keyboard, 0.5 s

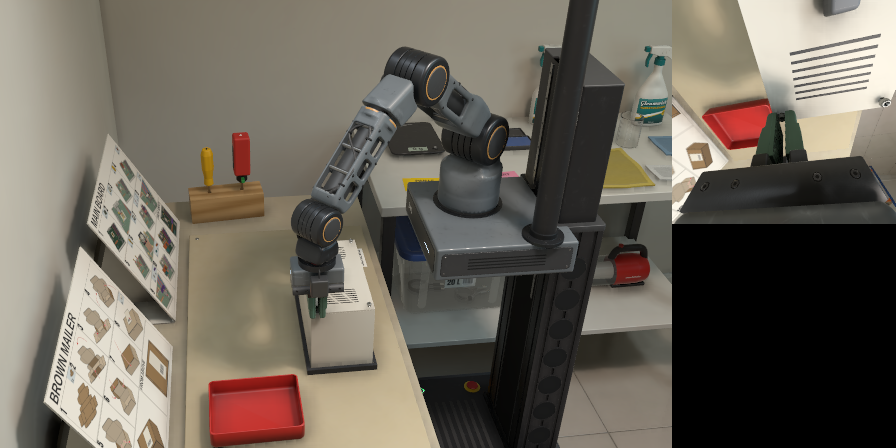R -20 946 1243, 0 100 -1, 99 0 14, 8. Base. Camera 1920, 1 52 85, 100 -2 0

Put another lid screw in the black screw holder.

> r2 x8
